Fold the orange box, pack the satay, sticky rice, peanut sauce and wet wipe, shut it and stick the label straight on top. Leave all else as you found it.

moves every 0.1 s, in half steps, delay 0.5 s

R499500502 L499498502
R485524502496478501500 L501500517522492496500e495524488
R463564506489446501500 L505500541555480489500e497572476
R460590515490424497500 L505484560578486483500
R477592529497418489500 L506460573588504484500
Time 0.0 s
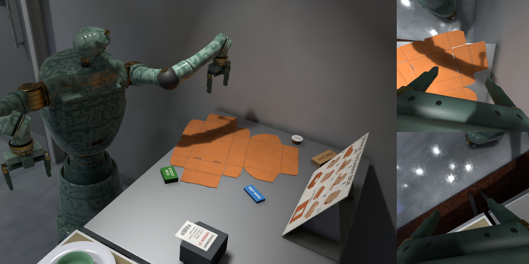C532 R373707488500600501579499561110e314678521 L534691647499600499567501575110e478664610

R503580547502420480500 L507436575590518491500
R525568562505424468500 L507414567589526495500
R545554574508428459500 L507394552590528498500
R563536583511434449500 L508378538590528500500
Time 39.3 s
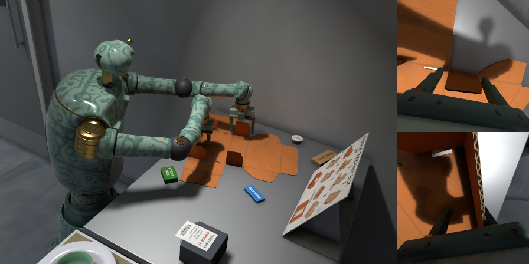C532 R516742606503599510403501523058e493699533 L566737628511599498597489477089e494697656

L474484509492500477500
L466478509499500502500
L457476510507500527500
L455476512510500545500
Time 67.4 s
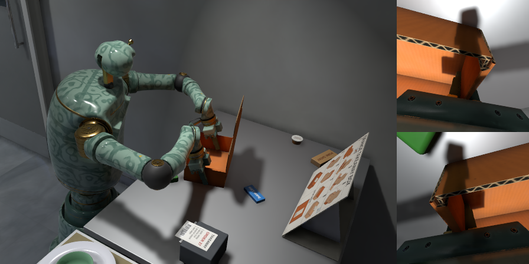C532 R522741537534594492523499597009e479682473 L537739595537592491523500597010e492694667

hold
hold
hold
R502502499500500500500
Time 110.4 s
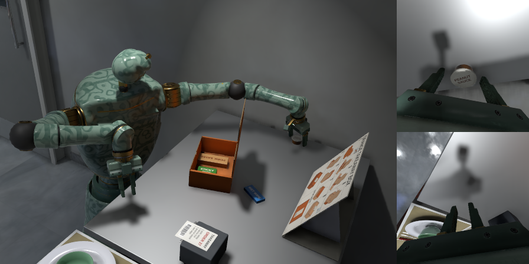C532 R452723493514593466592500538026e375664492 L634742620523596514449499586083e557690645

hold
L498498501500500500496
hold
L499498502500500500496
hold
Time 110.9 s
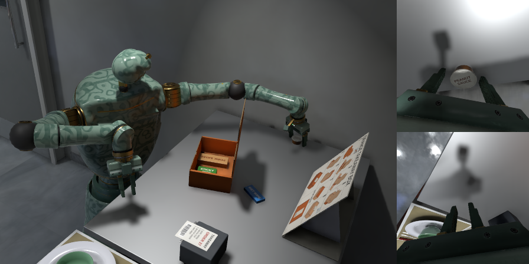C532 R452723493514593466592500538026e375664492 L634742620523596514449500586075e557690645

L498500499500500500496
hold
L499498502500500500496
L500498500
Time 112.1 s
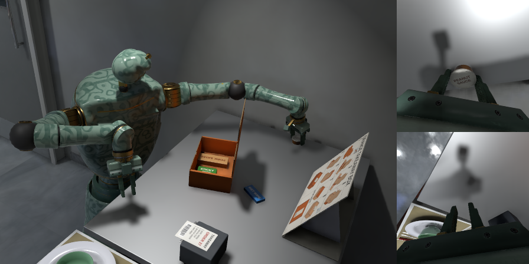C532 R452723493514593466592500538026e375664492 L634741620523596514449500586053e557690645

hold
L498498501501500498506
hold
L498488499
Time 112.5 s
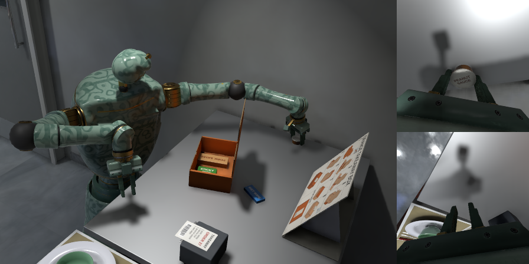C532 R452723493514593466592500538026e375664492 L634741620523596514449500586052e557690645

L498470499
L496452499
L496442499
L496452499
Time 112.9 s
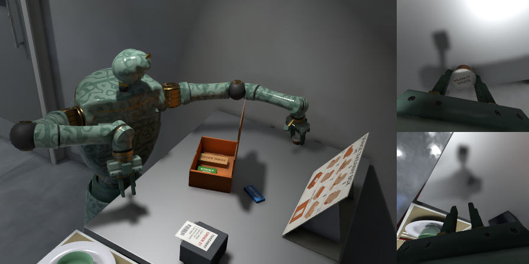C532 R452723493514593466592500538026e375664492 L634741620523596514449500586052e557690646

L498476499
hold
hold
hold
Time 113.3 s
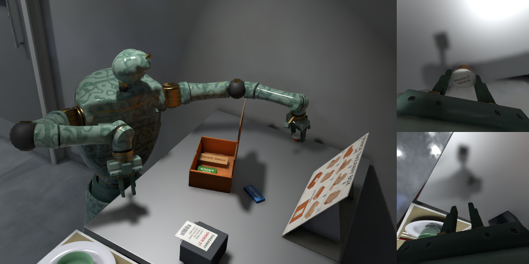C532 R452723493514593466592500538026e375664492 L633734620524596514449500586052e556687645

hold
hold
L498498501
hold
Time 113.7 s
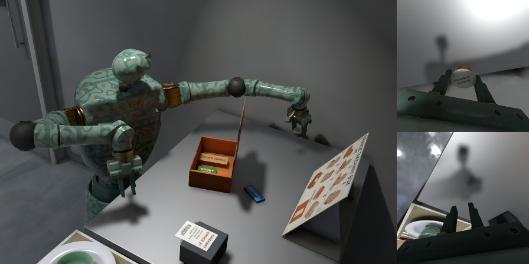C532 R452723493514593466592500538026e375664492 L633730620524596514449500586052e556686645

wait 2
B499497501
B498490506
B495478512
B493467518
B491457523
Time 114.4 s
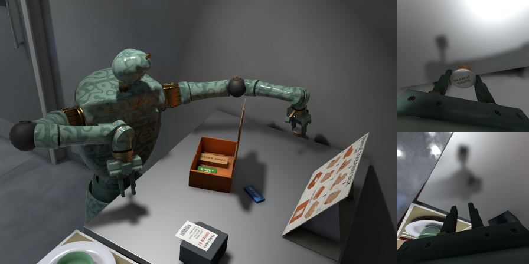C532 R452723493514593466592500538026e375664492 L633730620524596514449500586052e556686645

B489450527
B488445530
L498498501 B488442532
B488441532
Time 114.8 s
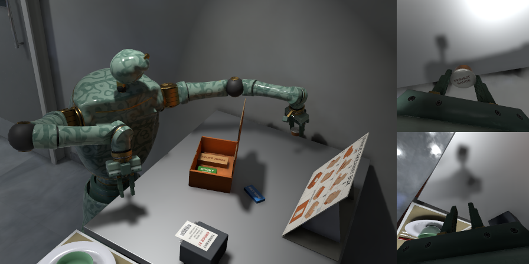C532 R449723491515593466591500541026e371664487 L625730624523596515446500584052e548686646

B488443531
B489447528
B490455524
B492463520
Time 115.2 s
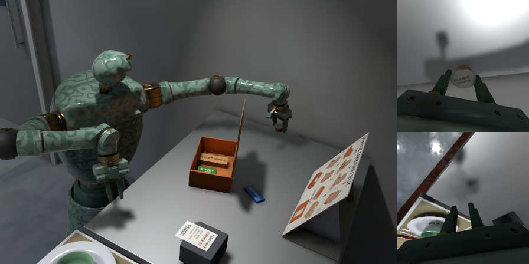C532 R438722485518593468587500549026e362664474 L603730632522596517439500579052e524686648

B494474515
B497485508
hold
hold
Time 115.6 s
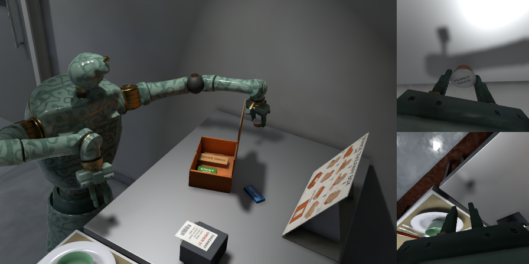C532 R429722478520593469583500555026e354664461 L582730638521596519433500574052e500686648

hold
hold
hold
hold
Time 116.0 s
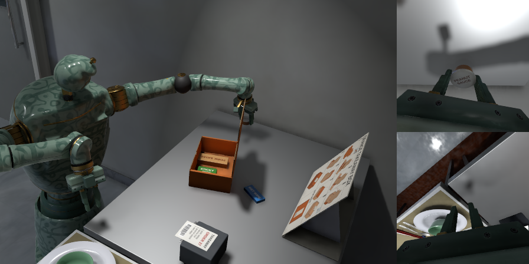C532 R426723475521593470581500558026e351664456 L572730640520596519430500572052e492686647

hold
L469484464500524500500
L438472427500548500500
L426464413499558502500
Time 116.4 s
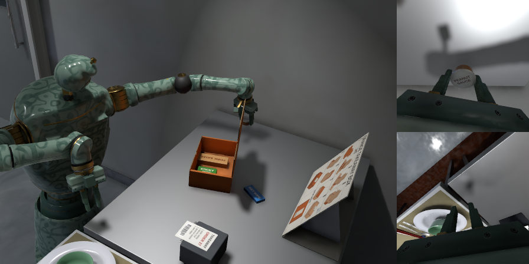C532 R426723475521593470581500558026e351664456 L573730640520596519430500572052e492686647

L426466411499558504500
L430468406499556504500
L435470402499554502500
L443474396499552502500
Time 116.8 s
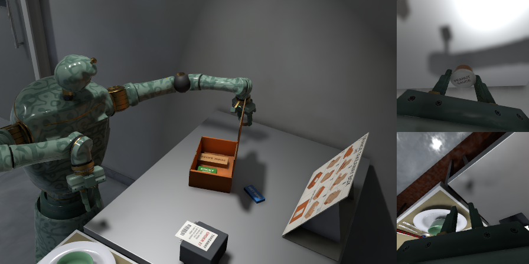C532 R426723475521593470581500558026e351664456 L567727633524596516444500583052e489687654

L451478392499550502500
L461484386499546502500e520478460
L468488384499542502500e522474448
L475488382499538502500
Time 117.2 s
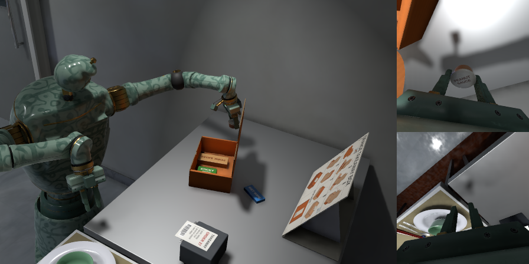C532 R426723475521593470581500558026e351664456 L552720613528596506482499598052e487687659

L479492381498534501500
L483494382498534499500
L483492382498534499500
L483494382498534499500
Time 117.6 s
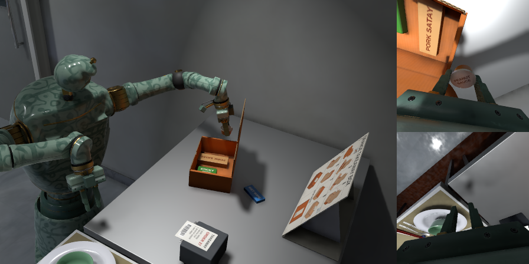C532 R426723475521593470581500558026e351664456 L543717590527596497515499599052e491682650

L484498391498532499500
L489500430499520498500
L497498476499508498500
hold
